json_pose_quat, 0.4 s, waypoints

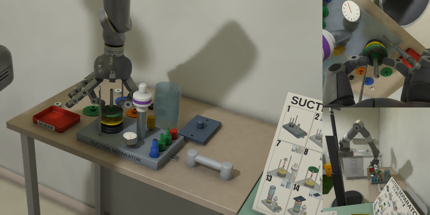R 451 -232 110, -1 4 -100, -26 96 4, 34, tips 0 -30 158, 30 123 158, 0 27 161, -30 125 157. Base. Camera -741 -644 782, 86 18 -47, 24 -97 6
{"arm": {"position": [0.451, -0.232, 0.110], "rotation": [0.004, 0.131, -0.991, -0.020], "gripper": 0.034, "thumb": [0.000, -0.030, 0.158], "index": [0.030, 0.123, 0.158], "middle": [0.000, 0.027, 0.161], "ring": [-0.030, 0.125, 0.157]}, "base": [0.000, 0.000, 0.000]}

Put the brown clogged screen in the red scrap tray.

{"arm": {"position": [0.451, -0.232, 0.096], "rotation": [0.001, 0.127, -0.992, -0.016], "gripper": 0.035, "index": [0.030, 0.124, 0.158], "middle": [0.000, 0.028, 0.160], "ring": [-0.030, 0.124, 0.157]}}
